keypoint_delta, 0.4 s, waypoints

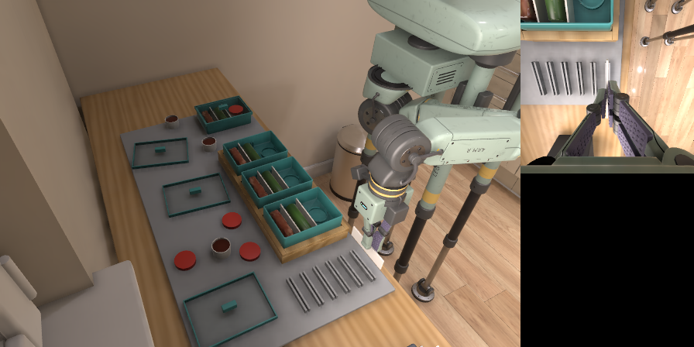R 218 612 471, 0 100 0, 90 0 43, 2. Base. Camera 715, 0 67 74, 100 0 0

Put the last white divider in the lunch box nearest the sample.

R471473545503501502495501498 B500500500
